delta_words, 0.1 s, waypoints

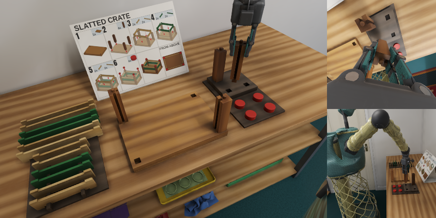R 216 356 609, 0 100 1, 95 0 -31, 31. Base. Camera 1361, -6 71 70, 100 9 0

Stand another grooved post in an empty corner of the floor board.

R left 49 down 1 near 6 cw 18 close 31 B500500500
